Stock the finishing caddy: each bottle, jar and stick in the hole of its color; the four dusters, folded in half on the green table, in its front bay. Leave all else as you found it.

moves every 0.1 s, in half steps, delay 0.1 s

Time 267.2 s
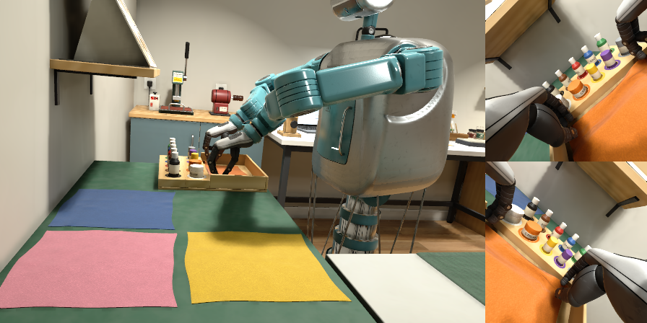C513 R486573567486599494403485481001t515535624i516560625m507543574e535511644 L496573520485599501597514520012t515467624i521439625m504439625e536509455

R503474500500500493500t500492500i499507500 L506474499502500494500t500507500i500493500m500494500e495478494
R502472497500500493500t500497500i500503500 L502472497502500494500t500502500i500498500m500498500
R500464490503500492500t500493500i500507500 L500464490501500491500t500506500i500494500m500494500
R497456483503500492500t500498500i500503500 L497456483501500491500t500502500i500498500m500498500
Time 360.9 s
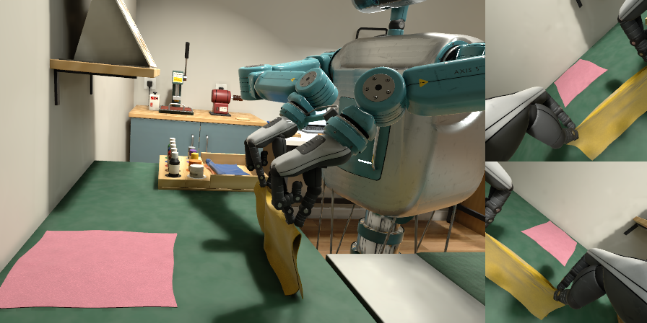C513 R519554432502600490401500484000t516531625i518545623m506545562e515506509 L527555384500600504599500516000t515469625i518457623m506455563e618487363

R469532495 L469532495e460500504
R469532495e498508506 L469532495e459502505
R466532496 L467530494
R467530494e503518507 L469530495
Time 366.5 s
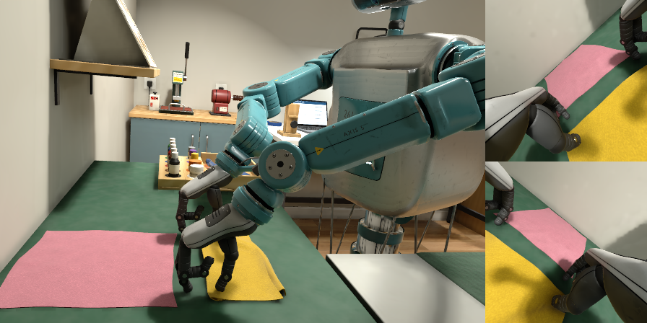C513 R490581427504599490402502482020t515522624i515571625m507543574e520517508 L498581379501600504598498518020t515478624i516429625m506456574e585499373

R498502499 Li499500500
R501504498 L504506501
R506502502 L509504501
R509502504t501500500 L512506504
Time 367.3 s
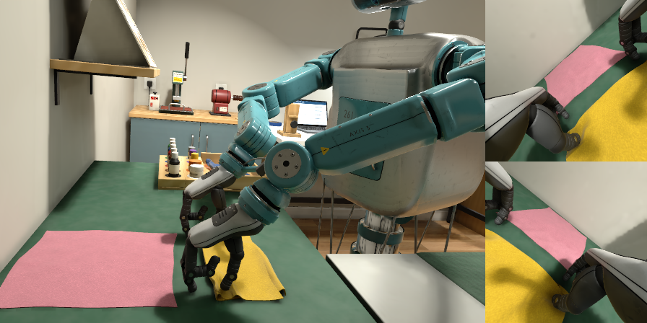C513 R492582428503599490402502482019t516524624i515571625m507543574e520518509 L500581380501600504598499518020t515477624i514426626m506456574e587499372

R511502505 L515506506t500501501i501504500
R509502504 L515506506i501505500
R509504504t499496500 L515506506
R509504504 L517506504t500502500i501504499
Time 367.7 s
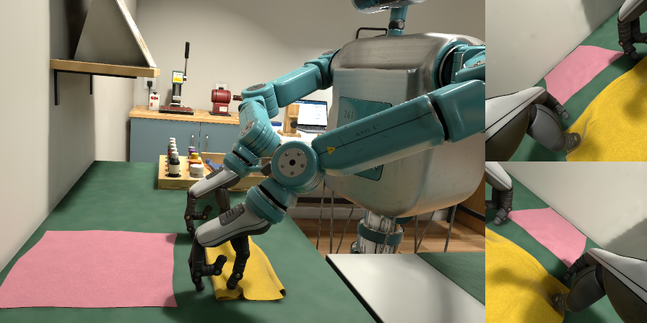C513 R494581428504599490402502482017t516525624i515571625m507543574e520519510 L503581381501600504598499518019t515476625i515429626m506456574e589499371

R511502505 L517506504t500503500
R509502504t498495501 L512506504i500502499
Lt499504500i499498500
L504506501t499505501
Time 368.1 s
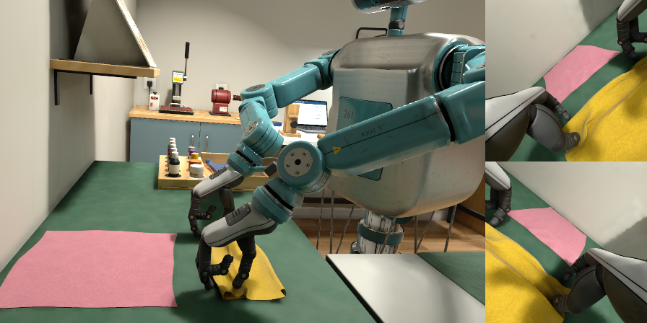C513 R496581429504599490402502482020t516523624i515572625m507543574e519519511 L505582382501600504598498518016t516476624i516432625m506456574e591499370

hold
Rt498496500 Li500498501
Lt500505500
Li500499500
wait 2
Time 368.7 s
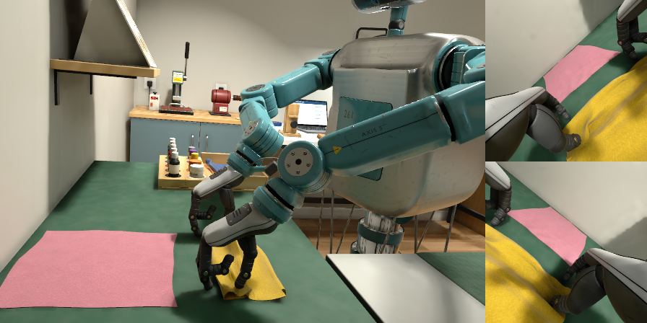C513 R496581429504599490402502482021t515521624i515571625m507543574e519519511 L505581382501600504598498518021t515479624i515429626m506456574e591499370

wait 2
R500502500499500502500t499498500 Lt500501501i500499500
R500502500498500503500
R502502501498502503500t499499500
R502502501498502503500 Lt500501500
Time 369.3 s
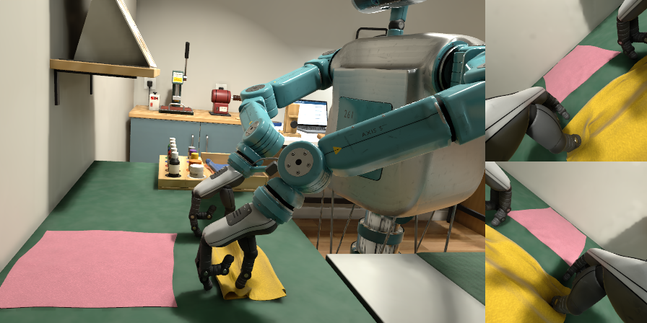C513 R496581429503599489402501482021t515521624i515571625m507543574e519519511 L505581382501600504598498518021t515479625i515429625m506456574e591499370

R502502501498500503500
R502504501498500503500 Lt500501500
R502504501497502505500t500499500 Lt499500500
R502502501
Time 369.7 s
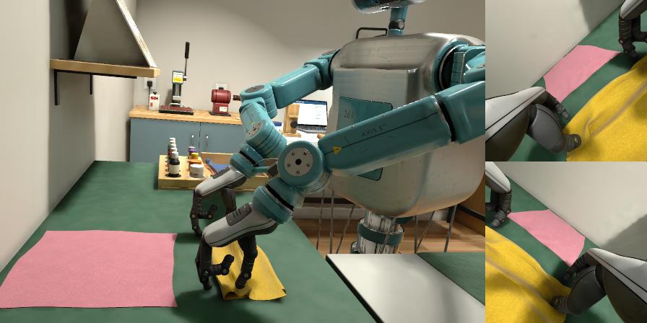C513 R496581429500599488402498483021t514522624i515571625m507543574e519520512 L505581382501600504598498518021t515479625i515428625m506456574e591499370

R502502501498502503500 Li500501500
R500504500497502505500
R502504501 Lt500499500
R502504501498500503500
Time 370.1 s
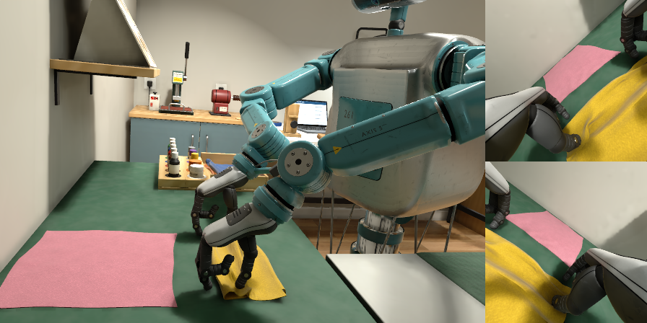C513 R496581429497599485401495484020t515522624i515571625m507543574e519521513 L505581382501600504598498518021t515479625i515428625m506456574e591499370

R503504500497500505500t500498501 Li499501500
R503502500497502505500
R502504501498502503500
R500504500498502503500
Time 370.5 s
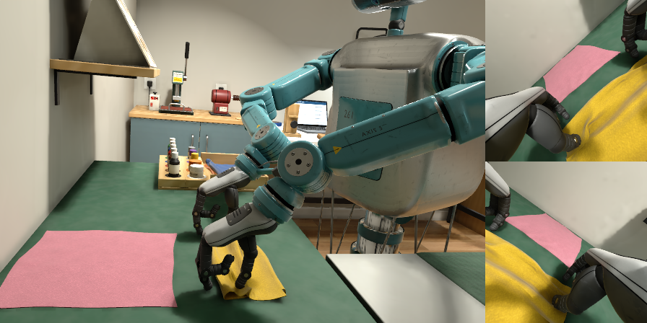C513 R497581430495598483401492485019t515523624i515571625m507543574e519521513 L505581382501600504598498518021t515479625i515429625m506456574e591499370

R502504501497500505500
R502504501498500506500 Lt500498500
R502504501498502503500t501496501
R503504500498502503500 Lt501498500
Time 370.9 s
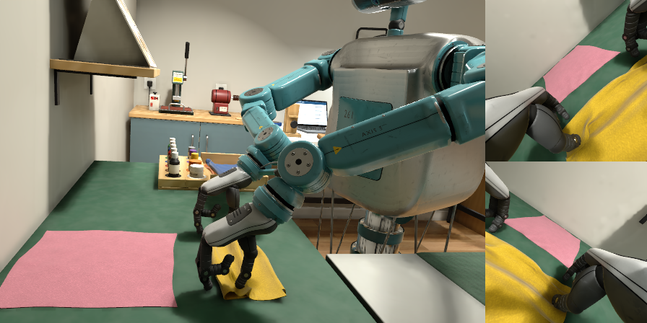C513 R497581430492598481402489486019t515523624i515571625m507543574e518522514 L505581382501600504598498518021t515478625i515429625m506456574e591499370

R503504500498502503500 Li501501501
R503504500498500503500
R503502500497500505500t500495500
R503502500497502505500
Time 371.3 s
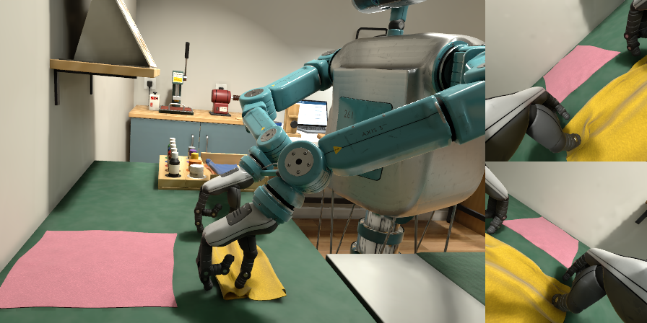C513 R497581430489597480402486487018t515524625i515571625m507543574e518522515 L505581382501600504598498518020t515478625i515429626m506456574e591499370

R503504500498502503500t500495500
R503504500498502503500 Li500500499
R503504500497500505500t500495501
R503504500498500503500 Li499500499
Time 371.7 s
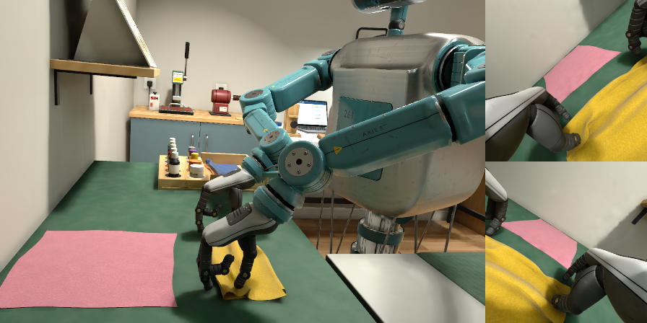C513 R497580430486596478402483489019t515523624i515571625m507543574e519523515 L505581382501600504598499518019t515477625i516429626m506456574e591499370

R507504500498500503500
R512504501t500494501
R513506502 Li500499500
R516506502t499493501 Lt500500499
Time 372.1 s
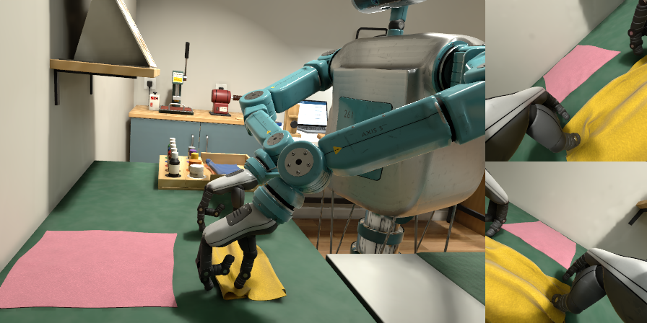C513 R498580430484596476402481489018t516524624i515571625m507543574e519524516 L505581382501600504598498518019t515477624i515429625m506456574e591499370

R518506503
R518506503t499491501 Lt500501500
R514508500t498490501 Li500499501
R510508500501500498500t498489501i500501500
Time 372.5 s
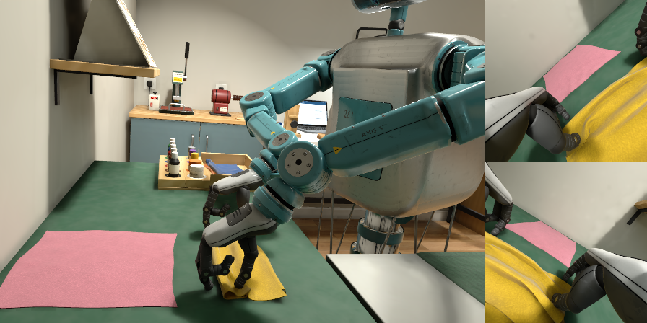C513 R501580431484596476403480489017t516525624i515571625m507543574e519525516 L505582382501600504598498518019t515477624i515429625m506456574e591499370

R507506500501500496500
R506506499501500496500t498487501
R503506500501500496500 Li500498500
Rt497487500
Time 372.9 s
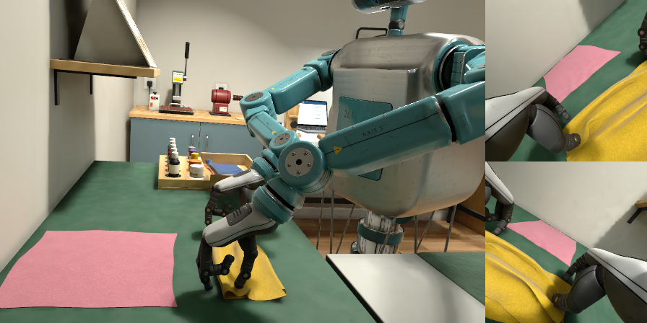C513 R502580431485596476402482490019t516524624i515572625m507543574e519525516 L505581382501600504598498518019t515477624i515430625m506456574e591499370

R503506500502498497500t497487500
R503506500502498497500t497487500 Li500497500
R502506501502500497500
R502506501501500496500i500501500 Lt499501501i500497501
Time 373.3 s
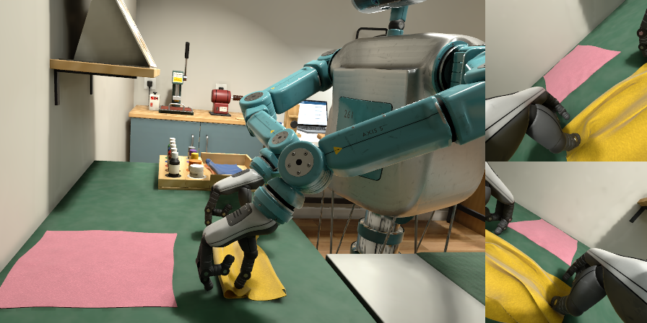C513 R502580431487596476402484489023t515520624i515572625m507543574e519525516 L505582382501600504598498518019t515477624i515429625m506456574e591499370

hold
R502506501502498497500t498492501
R502506501502498497500t498493501 Lt499502500
R500504500501500496500t498494501i500501500 Li499498500
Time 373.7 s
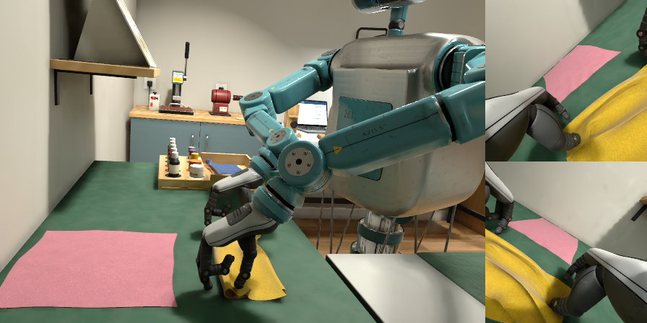C513 R502581431490597477402487489025t515518624i515573625m507543574e519525516 L505581382501600504598498518019t515477625i515429626m506456574e591499370

hold
R500506500501500498500t498495500 Lt499502500
R500506500502498497500
R500504500501498496500
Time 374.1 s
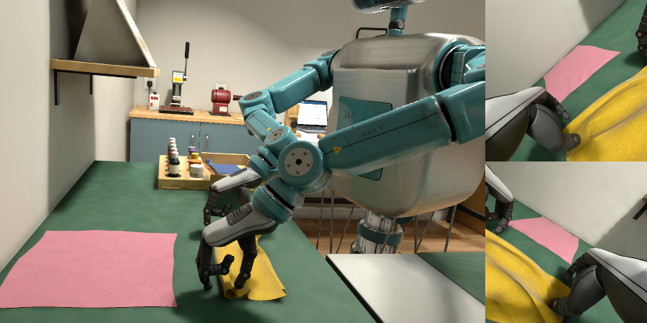C513 R502581431492597477401489489027t515517625i515574625m507543574e519525516 L505581382501600504598498518020t515477624i515429625m506456574e591499370

R499504502501500496500t498496500
Ri500501500 Lt500502500
R500504500501500498500
Rt497497500
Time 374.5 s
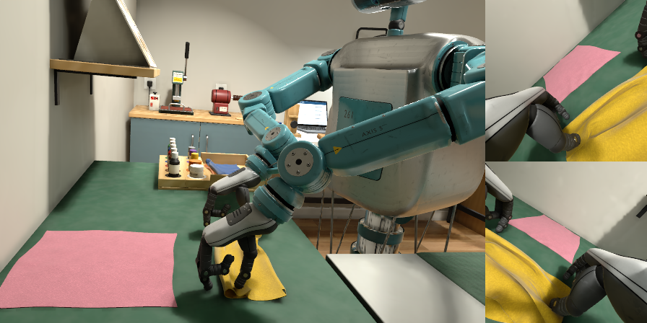C513 R502581431495597478401492488027t516517625i515574625m507543574e518524517 L505581382501600504598498518020t515477624i515429625m506456574e591499370

R500504500501498496500 Lt500502500
hold
R497504500502500497500
R497504500502500497500 Li500497500
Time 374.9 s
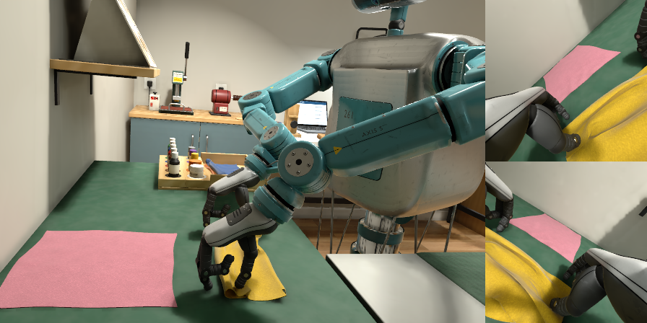C513 R502581431497597478401494488027t515517624i515575625m507543574e518524517 L505581382501600504598498518020t515478624i515429625m506456574e591499370

Ri500501500
R499504502500500497500
hold
R500504500502498497500i500501500
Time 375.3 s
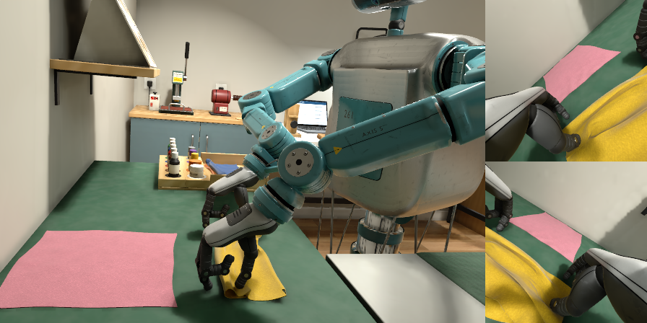C513 R502581431499598478401496488027t515517624i515576625m507543574e518524517 L505582382501600504598498518021t515478624i515428625m506456574e591499370

R500504500502498497500
Rt497496500 Lt500501501
R499504502500500497500
R497504500501500496500
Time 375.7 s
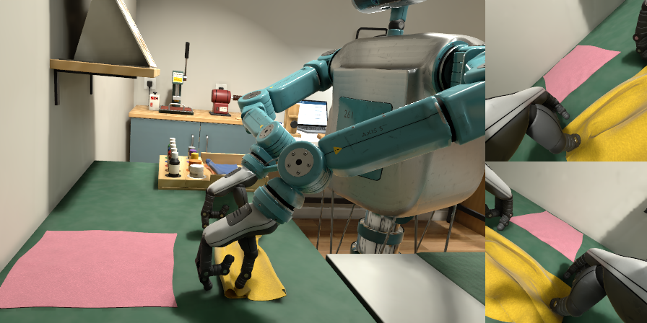C513 R502581431501598479401498487028t515517624i515576625m507543574e518524517 L505582382501600504598498518020t515478624i515428625m506456574e591499370

Rt497496500 Li500499501
R500504500501498498500t497496500i500501500 Li500501500
R500504500502498497500
Li500502500
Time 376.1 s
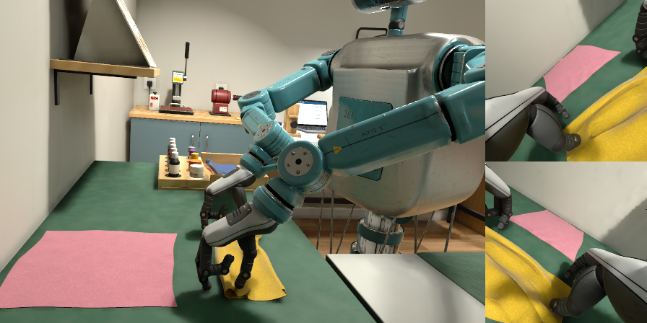C513 R502582431503598479401501487028t515516624i515577625m507543574e518524517 L505581382501600504598498518021t515478625i515427626m506456574e591499370

Lt500501500
hold
hold
Rt499499500
Rt500501500 L503506500498500499500t500501499
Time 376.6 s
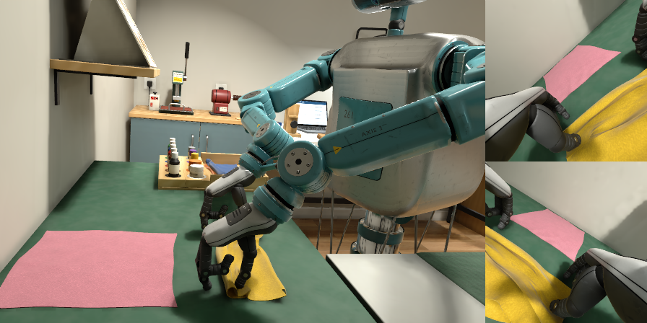C513 R502582431504598480401502487030t514515624i515577625m507543574e518524517 L505581382501600504598498518021t515478625i515428626m506456574e591499370

R502500501 L504502501497502498500
R504494501t501501500i500499500 L504496501496502499500i500501499
R504490501t501505500i500495500m500500499 L504492501496502499500i500501499
R506486499t501509499i500491499m500500497 L503486502494504498500i500499500
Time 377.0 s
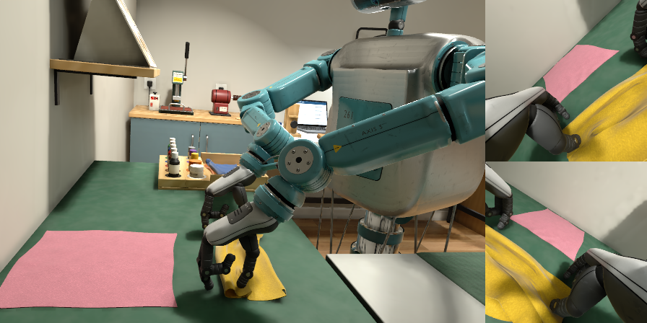C513 R503581431505598480401502487029t515516624i515577625m507543574e518524517 L506581382502600502599498517021t515479624i515429625m506456574e592499370

R506484499t500501500i499500500m500500499 L502486504493504500500
R506484499t500499500i500502500m500500501 L503486502493504500500t500501500i500498500
R506486499498502499500 L503488502494504498500
R506488499 L502488501494504498500
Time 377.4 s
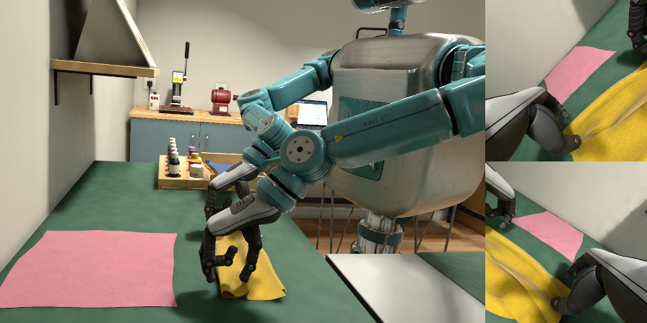C513 R504578431505598480401502487024t515519624i515574625m507543573e517523517 L506578382502600497599498514023t515480624i515427625m506456574e592497369

R504490501500500500500 L502490501496502499500i500499500
R503492500 L502492501496502499500
L502496501
hold
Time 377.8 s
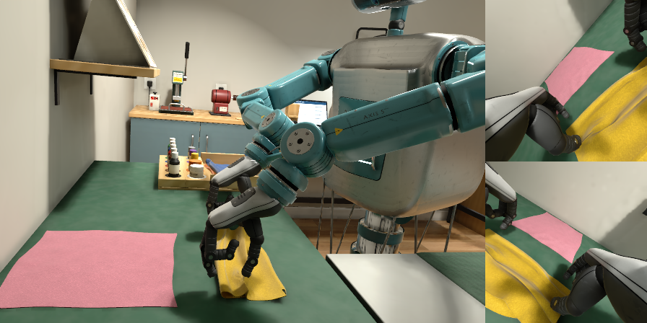C513 R505576431505598479401502487025t515519624i515574625m507543574e517522517 L507576382503600493599498512024t515480624i515426625m506456574e593496369

R502500501 L500500500
hold
hold
R506502502 L507500500
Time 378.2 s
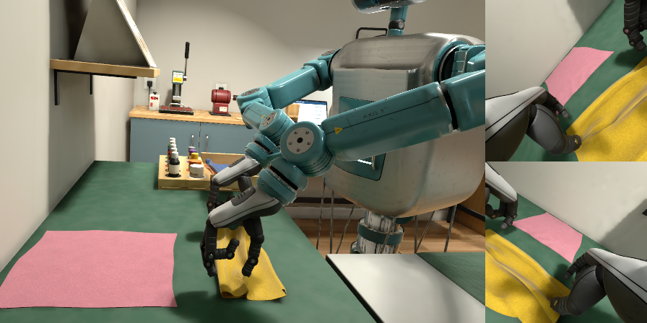C513 R505576431505598479401502487025t515519624i515574625m507543574e517522517 L507576382503600493599498512024t515480624i515426625m506456574e592496369

R513502502t500505500i500496500 L514502500t500496500i500504500
R518502503t500502500i500498500 L520502502t500499500i500501500
R520502502t500505500i500496500 L522502503t500496500i500504500
R519502504t500504500i500496500 L520502502500500503500i500504500
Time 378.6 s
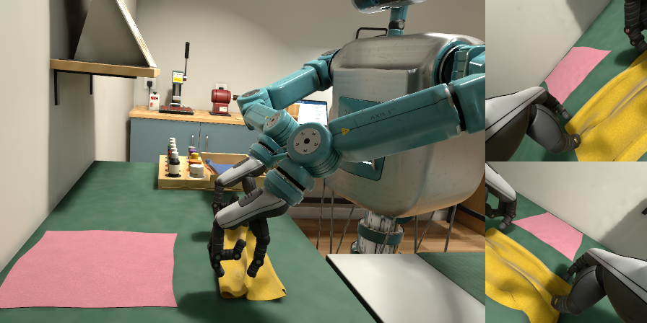C513 R508576432505598479401502487021t515522624i515572625m507543574e517523517 L510576382503600493599498512021t515478624i515428625m506456574e595496368

R520502502t500504500i500496500 L520502502
R522502503t500504500i500496500 L520502502t500497500i500504500
R522502503t500504500i500496500e501500498 L520502502i500504500
R519502504499500502500t500504500i500496500 L520502502t500497500i500504500
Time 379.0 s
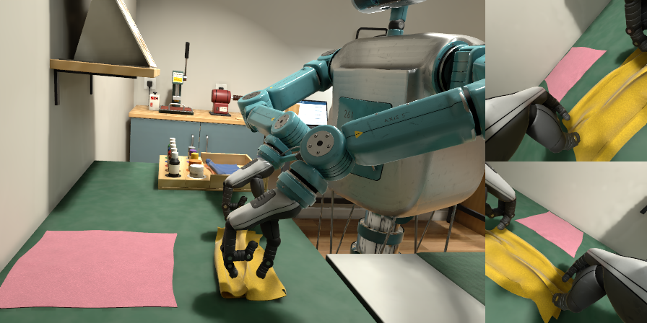C513 R512576433505598480401502487014t515527624i516567625m507543574e518524517 L514576383501600493599499512015t515475624i516433625m506456574e599496366

R519502504t500504500i500496500 L522502503t500497500i500504500
R521504505t500504500i500495500 L522502503i500504500
R522504503t500504500i500495500 L522502503t500495500i500504500
R519506501502500501500t500504500i500495500 L520506502499500502500t500497500i500505500
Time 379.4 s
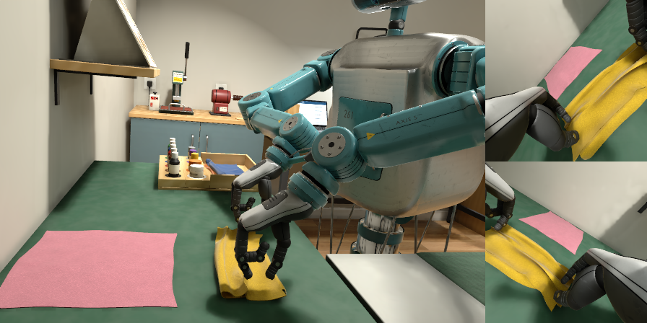C513 R516577434504598479401501487006t516531624i516562625m507543574e518525517 L519577383502600493599499512010t515472624i516437625m506456574e603497365

R516508502t500502499i500497499 L517508500t500497500i500504500
R510512503t500509497i501491497m500500498 L512512501t500497500
R506516502t500501500i500500501m500500501 L506516502i500502500
R503518502t500502500i500498500m499500500 L504518501t499497500i500501500e494502501
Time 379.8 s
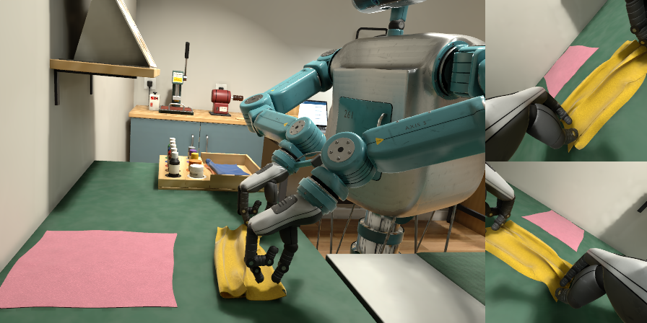C513 R519579434503598480401501487000t516538623i516555624m507543573e520527517 L522579384501600493599500512003t516468624i516442625m506456574e606498365

R502514501t499496501i499503501m500500501 L503514500
R500508500t500501500i501497499 L500508500t500497499i501505498
Rt500505499i501494498m500500497 Lt500499500i500501500
Rt501507498i501492498 Li500501500
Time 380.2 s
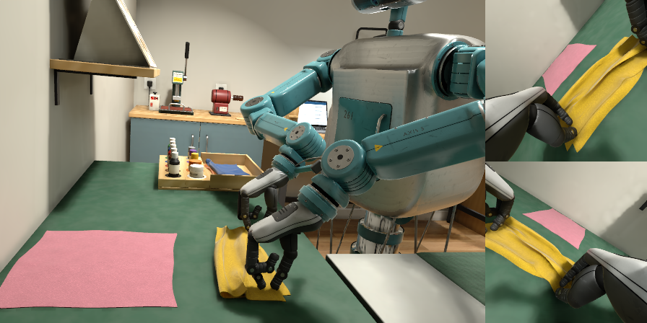C513 R520581434503598480401501487000t515537624i516555625m506543574e521528517 L523581384501600493599500512000t515464624i516445625m506456574e606498365

Ri501495498m500500497 Lt501496499i501504499m500500499
Rt500503499i500497499m500500497 Lt501491498i501509497m500500497
Rt500501500i500499500m500500497 Lt501493498i501507498
Ri500500501m500500497 Lt500496499i500503499m500500497
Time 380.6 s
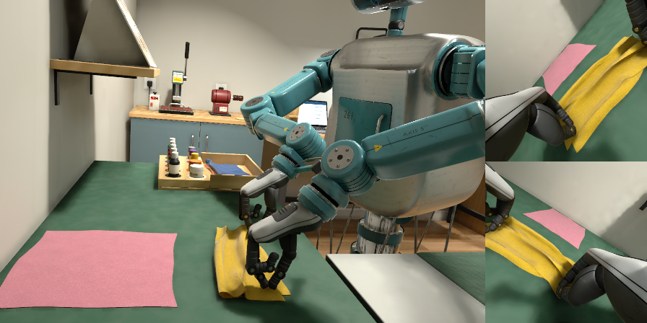C513 R520581434504598480401501487000t515540623i517551624m506543569e521528517 L523581384501600493599500512000t516461623i517449624m506456572e605498365

R500502500t500500501m500500497 L500502500t500498500i500502500m500500497
Rm500501499 L500504500t500499500i500501500m500500497
Rm500500501 Lt500501500i500499500m500500497
Ri500501500m500500503 Lm500500499
R500502500 L503504500i500499501m500500501
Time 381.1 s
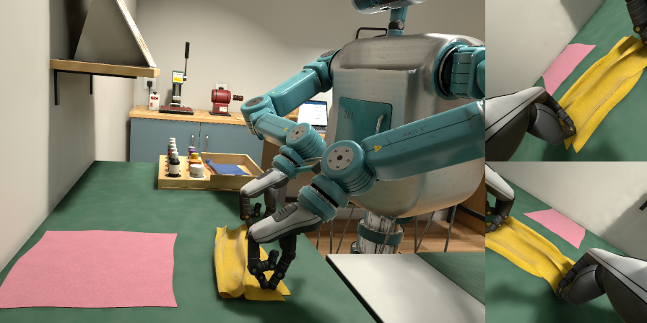C513 R520581434503598480401501487000t515538624i517552625m506544568e521528517 L523581384501600493599500512000t515461623i517448624m506456567e605498365

R506502502t500500499m500500503 L509504501t500501501m500500502
R512502504t500499500 L515504503i500499501m500500503
R515502503m500500502 L518504503t500501501i500499500
R515502503i500500501m500500502 L519504504i500501499m500500502
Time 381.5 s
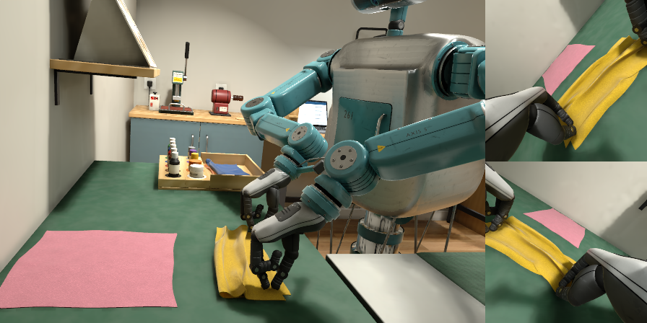C513 R521582435503598480401501487000t515538624i517553625m506544571e521529517 L524581384500600493599501512000t515462624i516446626m506456570e607498365

R517502504 L521504505
R517504504 L521504505i500501500m500501502
R515504506t500499500i499503499m500500502 L519504504
R500500500500500500500i499503499 L500500500500500500500m500500501
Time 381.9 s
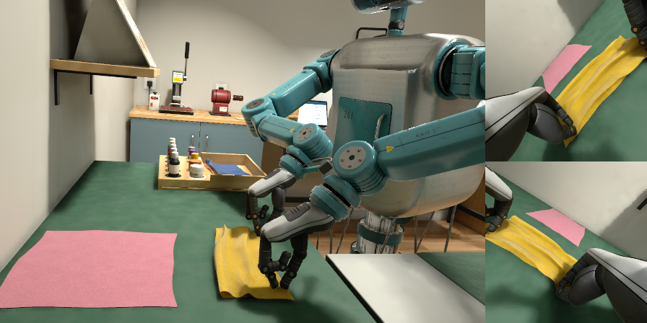C513 R524581435503598479401500487000t515538624i517555626m506543573e521529517 L528581385500600493599501512000t515462624i516445626m506457572e610499364

Ri499503498
hold
Ri500501500
Ri500500501
